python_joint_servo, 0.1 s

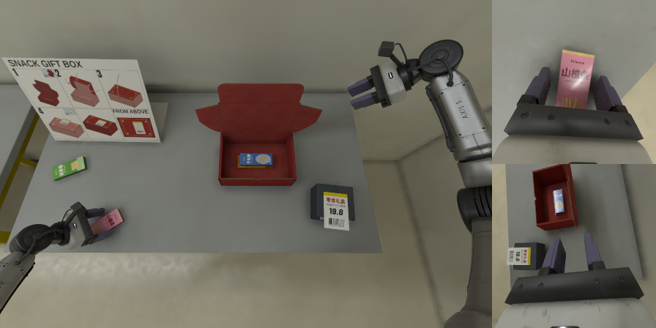R joints 54 45 -42 74 -74 87 -71, 596 -300 280, 0 74 -67, 100 0 0, 34. L joints -38 55 12 100 -86 50 -75, 287 476 23, 34 -50 -80, -82 -57 0, 73. Torso joints 429. Head 0 69. Camera 216 0 752, 36 0 -93, 0 -100 0
right.servo_j([0.948, 0.791, -0.726, 1.295, -1.287, 1.524, -1.239])
right.gripper.move(0.034)
left.servo_j([-0.671, 0.959, 0.213, 1.748, -1.495, 0.880, -1.303])
left.gripper.move(0.073)
torso.move(0.429)
head.move(0.001, 1.200)

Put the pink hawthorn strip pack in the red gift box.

left.gripper.move(0.045)
head.move(-0.001, 1.200)
